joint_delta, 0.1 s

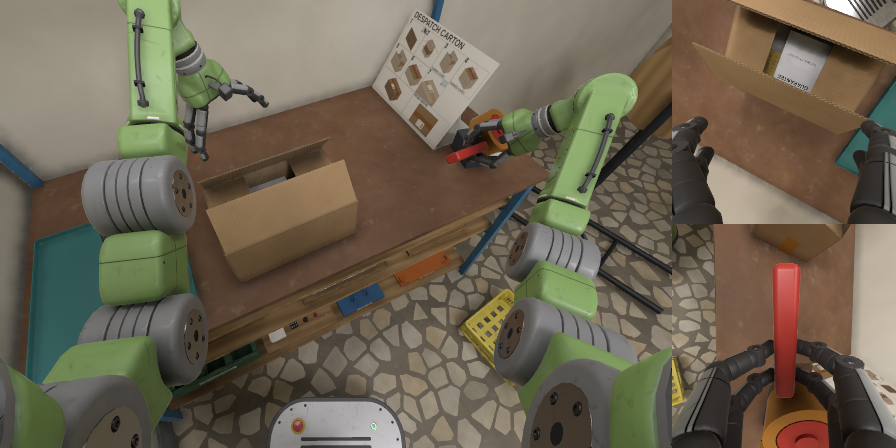R joints 27 43 18 55 87 -132 2, 685 -339 215, 38 49 -79, 71 39 58, 16, tips 19 -14 146, 18 17 146, -18 16 146, -18 -16 146. L joints 8 44 60 13 70 -145 13, 667 226 297, 11 -18 -98, -73 65 -20, 126, tips 19 89 138, 18 -88 137, -18 -88 138, -18 88 137. Torso joints 657. Base. Head 0 55. Camera 109 -1 732, 57 0 -82, 0 -100 0

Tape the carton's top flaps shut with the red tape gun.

R505480509503516563582485t500520491i500468483m500468481r500532483 L515473542486529495567500t500497502i500501501m500501501r500499501 T497 B500500500
